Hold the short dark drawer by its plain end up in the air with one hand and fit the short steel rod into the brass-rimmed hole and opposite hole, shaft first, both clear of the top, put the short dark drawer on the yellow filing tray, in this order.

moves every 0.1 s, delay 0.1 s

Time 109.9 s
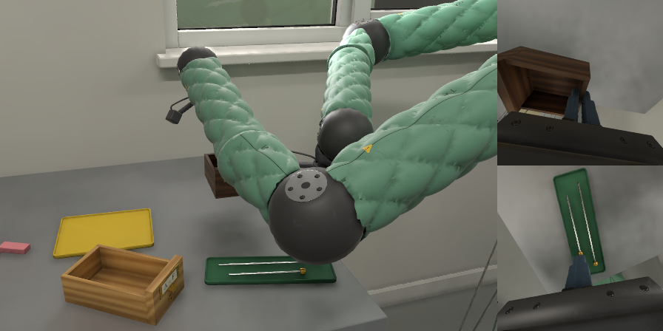C524 R526614423477597499496500600000e575541542 L486601491525596509470499595008e523567373

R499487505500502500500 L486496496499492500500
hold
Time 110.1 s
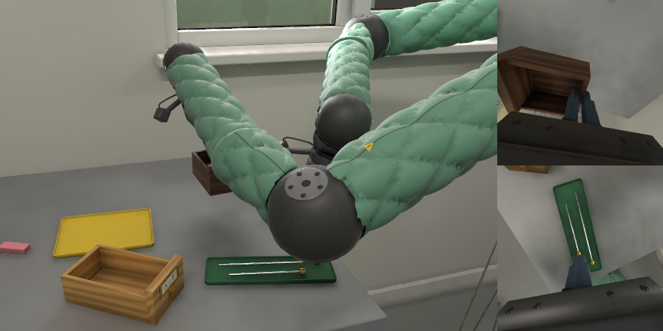C524 R524609424477597500499500600000e575539544 L480599490524596511458500591008e523567373

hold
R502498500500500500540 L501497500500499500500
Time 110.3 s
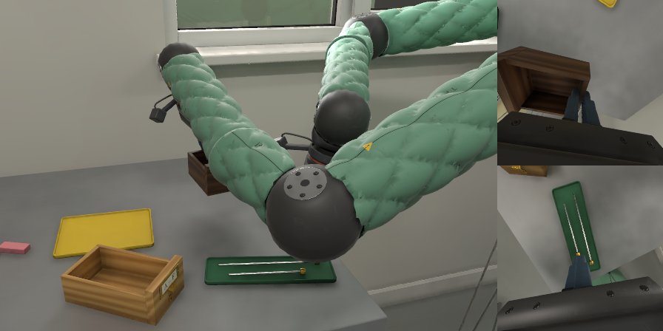C524 R524608425477597500500500600000e575539544 L479599489524596512457500590008e523566373

R502500500500500500540 L494497498500496500500
R502502499500500500540 L486497496499492500500
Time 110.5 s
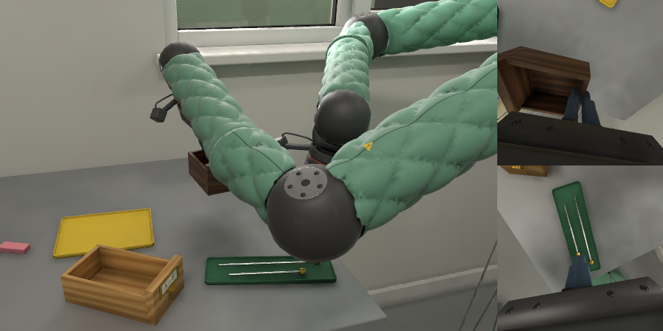C524 R524608425477597500500500600000e575539544 L479599489523596512456500590008e523566372

R502503499500499500531 L479496494499487500500
R502504499 L473496493500484500500
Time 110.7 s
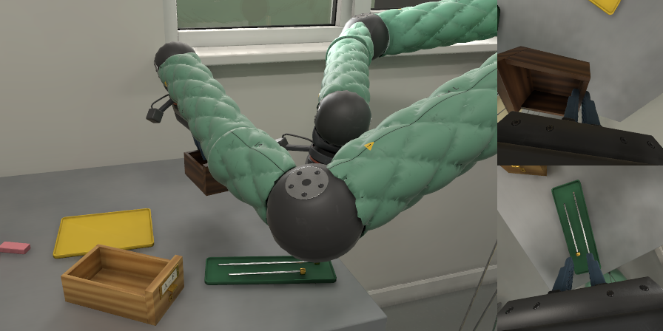C524 R524609425477597500500500600036e575539544 L475599489523597513451500587008e523566372

R502504498 L471496492500483500500
R502504498500499500500 L470495492500482501500
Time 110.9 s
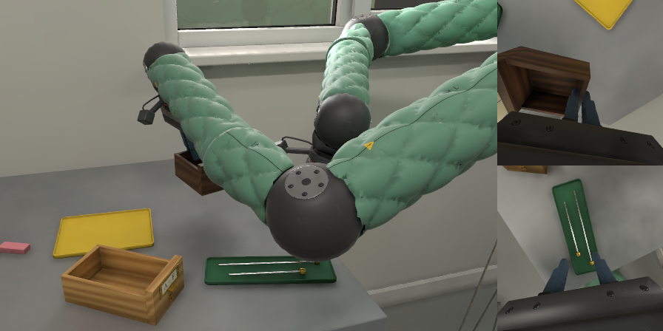C524 R524610424477597500499500600045e575540544 L469598487521596516441500581008e523566372

R503504498 L470495492499482501500
R503505499 L470495492499482500500
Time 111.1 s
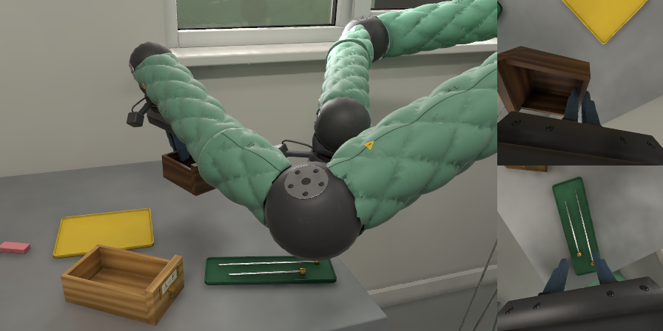C524 R524611424477597500498500600045e575541543 L462598485519596519430500572008e523565372

R502505499500499501500 L471495492500483500500
R502504499 L472495492500483501500
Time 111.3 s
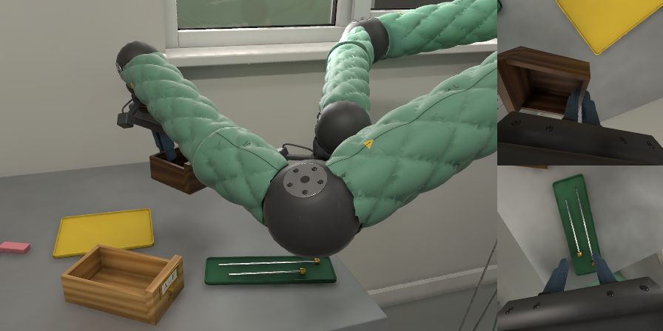C524 R525613423478597499498500600045e575542543 L455597483516597520421500561008e522565373

R502503499 L475496493499485501500
R502502499 L479496494500488500500
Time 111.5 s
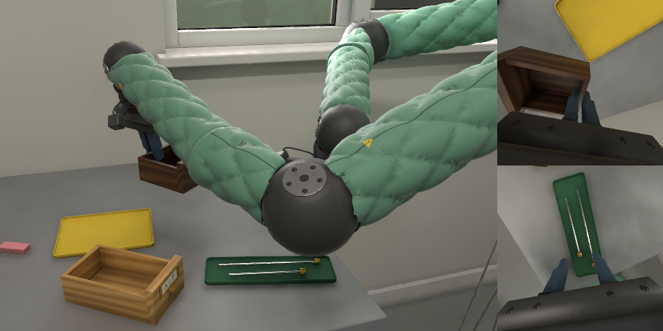C524 R525614423477597499497500600045e575542543 L449597481513597522414500551008e522564373

R502501500 L487496496500492500500
R501500500500499500500 L494496498500495500500
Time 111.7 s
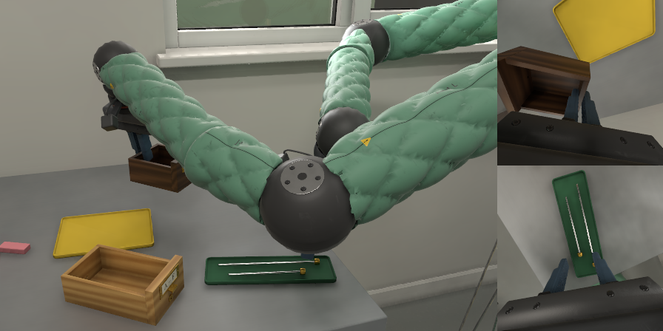C524 R525615423477597499497500600045e575543542 L443597480511597524409500542008e521564374

L498497500
R502498500500500500500
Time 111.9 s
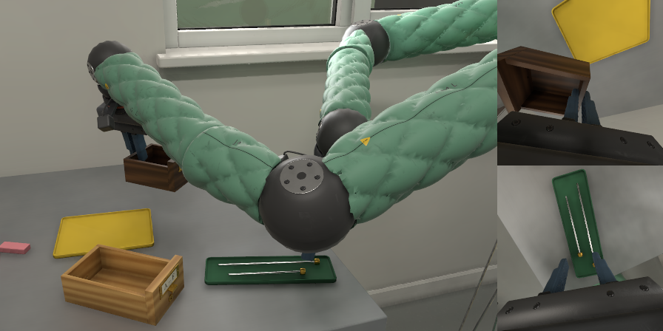C524 R525616423477597499496500600045e575543542 L442596479510597524408500538008e521564374

hold
hold
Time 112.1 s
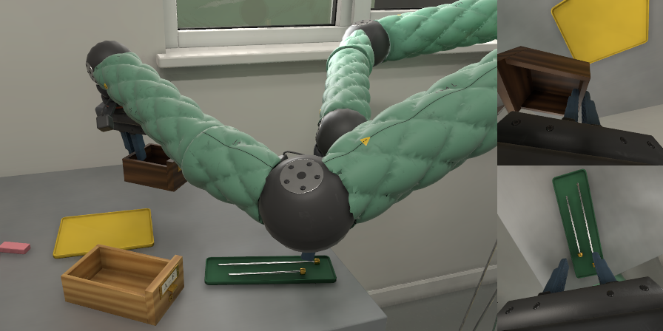C524 R525616423477597499496500600045e575543542 L441596480510597524408500538008e521564375

Le497498505
L502497500e495489501
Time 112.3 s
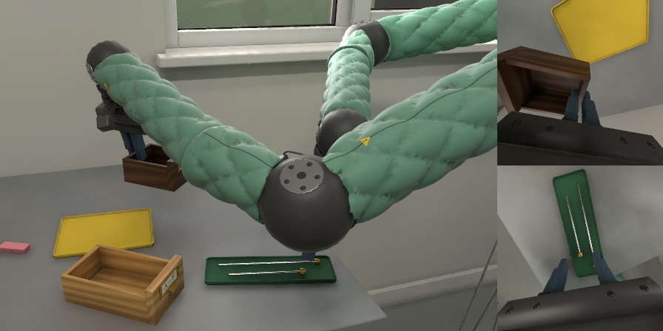C524 R525616423477597499496500600045e575543542 L441597480510597524408500538008e521564375

Le493482499
Le493479498
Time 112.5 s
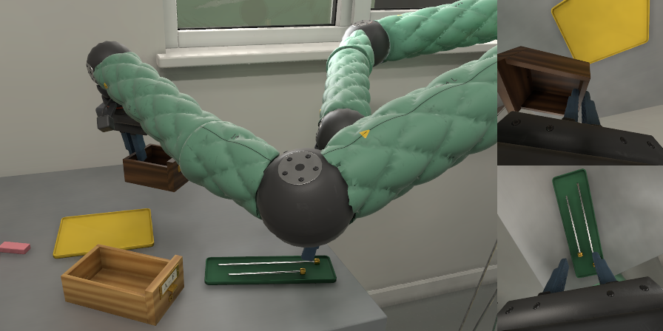C524 R525615423477597499496500600045e575543542 L441597480510597524408500538008e520561373

Le493479499
Le493480500
